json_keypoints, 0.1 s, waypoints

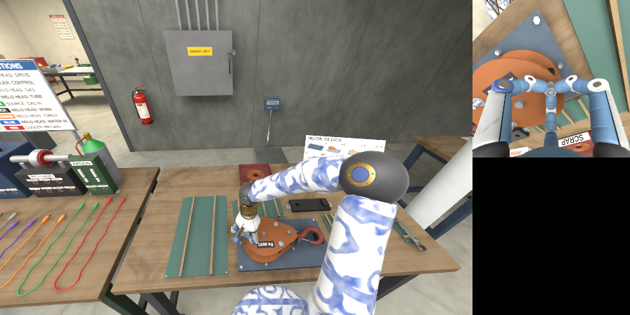R 401 105 68, 0 0 -100, 86 51 0, 12, tips 0 -15 132, 12 6 131, -13 7 132. Base. Camera 27 150 744, 80 0 -60, -1 -100 0
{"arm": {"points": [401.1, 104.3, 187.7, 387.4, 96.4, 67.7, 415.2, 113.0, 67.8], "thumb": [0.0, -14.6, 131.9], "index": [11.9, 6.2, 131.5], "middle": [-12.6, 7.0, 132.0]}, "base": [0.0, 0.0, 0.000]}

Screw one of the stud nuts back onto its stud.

{"arm": {"points": [400.8, 105.2, 187.7, 391.2, 105.2, 67.7, 411.2, 105.7, 67.8], "thumb": [0.0, -8.7, 128.0], "index": [4.0, 2.2, 126.2], "middle": [-4.4, 2.5, 126.7]}, "base": [-0.3, 0.4, 0.000]}
